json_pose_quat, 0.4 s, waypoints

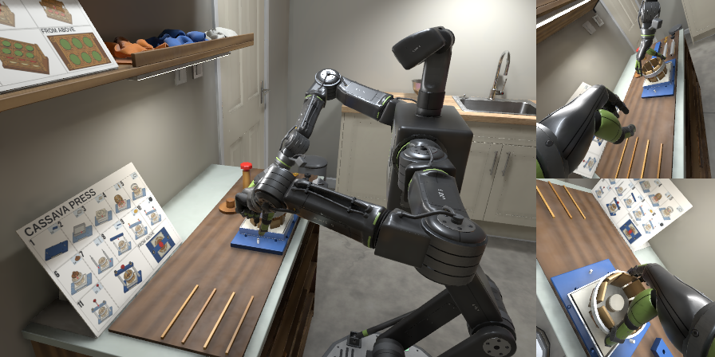R 464 2 111, -3 3 -100, 87 49 -1, 96, tips 16 -24 118, 21 113 121, 4 112 123, -12 109 121, -28 103 103. L 390 333 238, 15 -21 -97, -56 79 -26, 12, tips 15 -27 124, 15 -66 126, 7 -43 74, -10 -40 66, -21 -39 59. Base. Camera 161 1078 699, 25 -88 -40, -96 -27 0
{"right": {"position": [0.464, 0.002, 0.111], "rotation": [0.020, -0.503, -0.864, -0.008], "gripper": 0.096, "thumb": [0.016, -0.024, 0.118], "index": [0.021, 0.113, 0.121], "middle": [0.004, 0.112, 0.123], "ring": [-0.012, 0.109, 0.121], "little": [-0.028, 0.103, 0.103]}, "left": {"position": [0.390, 0.333, 0.238], "rotation": [0.039, -0.300, 0.945, -0.123], "gripper": 0.012, "thumb": [0.015, -0.027, 0.124], "index": [0.015, -0.066, 0.126], "middle": [0.007, -0.043, 0.074], "ring": [-0.010, -0.040, 0.066], "little": [-0.021, -0.039, 0.059]}, "base": [0.000, 0.000, 0.000]}

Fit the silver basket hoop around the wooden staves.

{"right": {"position": [0.463, 0.002, 0.111], "rotation": [0.021, -0.504, -0.863, -0.006], "thumb": [0.019, -0.035, 0.109], "index": [0.021, 0.126, 0.111], "middle": [0.004, 0.128, 0.111], "ring": [-0.013, 0.126, 0.109], "little": [-0.028, 0.116, 0.093]}, "left": {"gripper": 0.013, "thumb": [0.015, -0.028, 0.124]}}
